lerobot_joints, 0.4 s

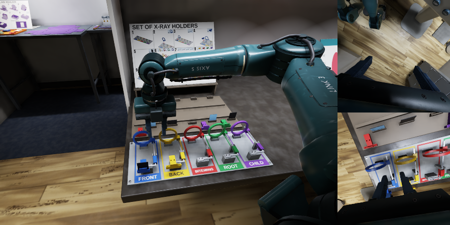R joints 103 45 -103 105 -82 84 80, 449 -189 106, 0 0 -100, -35 -94 0, 33. L joints 24 112 -4 125 119 -96 31, 284 379 243, 0 0 -100, 0 100 0, 110. Torso joints 277. Base. Head -29 37. Camera 105 -42 464, 70 -39 -60, -48 -87 0
{"right_j1.pos": 102.7, "right_j2.pos": 45.1, "right_j3.pos": -103.0, "right_j4.pos": 105.4, "right_j5.pos": -82.3, "right_j6.pos": 83.9, "right_j7.pos": 79.5, "right_grip.pos": 30, "left_j1.pos": 24.5, "left_j2.pos": 112.4, "left_j3.pos": -3.6, "left_j4.pos": 124.8, "left_j5.pos": 119.5, "left_j6.pos": -95.6, "left_j7.pos": 30.9, "left_grip.pos": 100, "t1.pos": 277.0, "forward.pos": 0.0, "left.pos": 0.0, "turn_left.pos": 0.0, "pan.pos": -29.0, "tilt.pos": 37.0}

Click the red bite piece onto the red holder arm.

{"right_j1.pos": 98.2, "right_j2.pos": 33.5, "right_j3.pos": -102.7, "right_j4.pos": 82.4, "right_j5.pos": -82.3, "right_j6.pos": 83.0, "right_j7.pos": 68.4, "right_grip.pos": 33, "left_j1.pos": 24.5, "left_j2.pos": 112.4, "left_j3.pos": -3.5, "left_j4.pos": 124.8, "left_j5.pos": 119.6, "left_j6.pos": -95.6, "left_j7.pos": 30.9, "left_grip.pos": 100, "t1.pos": 276.1, "forward.pos": 0.1, "left.pos": -0.1, "turn_left.pos": 0.0, "pan.pos": -28.9, "tilt.pos": 37.1}
